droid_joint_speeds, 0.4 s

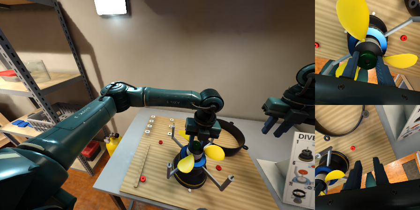R joints 97 46 -82 87 -86 102 48, 509 -259 295, 0 0 -100, -10 -99 0, 24. L joints 90 12 -88 92 -90 92 91, 428 -20 210, 0 0 -100, 18 -98 0, 34. Torso joints 432. Base. Camera 113 32 581, 79 30 -54, 35 -94 0

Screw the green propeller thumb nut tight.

[0.00, 0.00, 0.00, 0.00, 0.00, 0.00, 0.00, 0.78, -0.01, 0.00, 0.01, 0.00, -0.01, 0.00, -2.05, 0.78, 0.000, 0.000, 0.000, 0.000]
